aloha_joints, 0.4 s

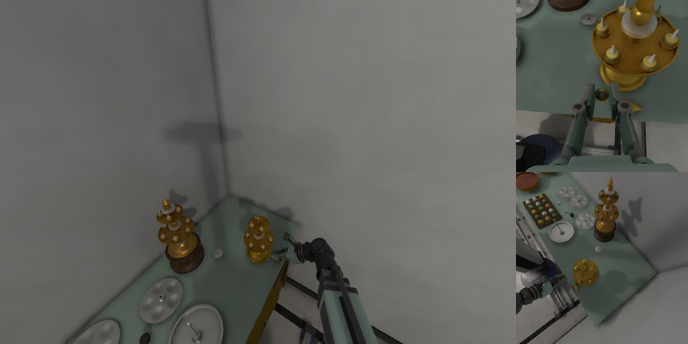R joints -26 79 13 13 51 -69 93, 459 379 150, -10 76 -64, 99 13 0, 19. Torso joints 699. Base. Camera 31 216 909, 71 43 -56, 52 -85 0
[-0.447, 1.378, 0.013, 0.013, 0.893, -1.203, 1.628, 0.20, 0.699, 0.000, 0.000, 0.000]

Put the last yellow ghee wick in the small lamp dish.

[-0.347, 1.577, 0.023, 0.023, 0.863, -1.448, 1.685, 0.16, 0.699, 0.000, 0.000, 0.000]
